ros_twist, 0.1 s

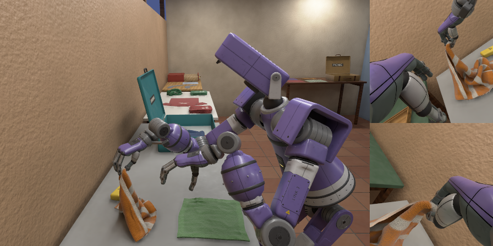R 659 -73 220, 36 8 -93, 84 40 36, 0, tips 15 46 121, 19 60 126, 4 57 124, -13 53 122. L 470 96 242, 33 -9 -94, -91 24 -34, 80, tips 15 1 125, 21 -94 126, 4 -94 125, -12 -95 122. Base. Camera 583 890 683, -17 -95 -28, -98 18 -2

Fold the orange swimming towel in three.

right_twist: {linear: {x: -0.036, y: -0.014, z: 0.128}, angular: {x: 0.04, y: -0.18, z: -0.12}}
right_gripper: {position: 0.000}
right_thumb: {thumb_x: 0.000, thumb_y: 0.000, thumb_z: 0.000}
right_index: {index_x: 0.000, index_y: 0.000, index_z: 0.000}
right_middle: {middle_x: 0.000, middle_y: 0.000, middle_z: 0.000}
right_ring: {ring_x: 0.000, ring_y: 0.000, ring_z: 0.000}
left_twist: {linear: {x: 0.000, y: 0.000, z: 0.000}, angular: {x: 0.00, y: 0.00, z: 0.00}}
left_gripper: {position: 0.080}
left_thumb: {thumb_x: 0.000, thumb_y: 0.000, thumb_z: 0.000}
left_index: {index_x: 0.000, index_y: 0.000, index_z: 0.000}
left_middle: {middle_x: 0.000, middle_y: 0.000, middle_z: 0.000}
left_ring: {ring_x: 0.000, ring_y: 0.000, ring_z: 0.000}
cmd_vel: {linear: {x: 0.000, y: 0.000}, angular: {z: 0.00}}
